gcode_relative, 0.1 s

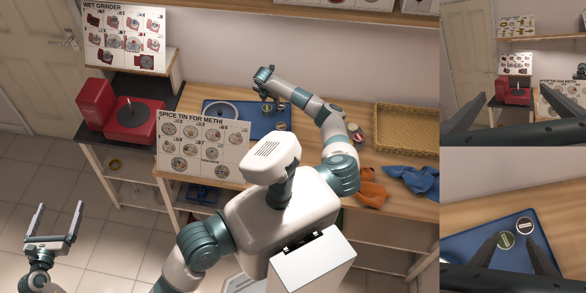R 743 -417 93, 16 -30 -94, -87 -49 0, 64. L 452 580 403, 87 -48 -7, -47 -87 12, 128. Base. Camera -349 321 1526, 55 -22 -81, -45 -89 -6

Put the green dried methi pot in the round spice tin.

T1 G91 G1 X0.8 Y1.0 Z-0.4
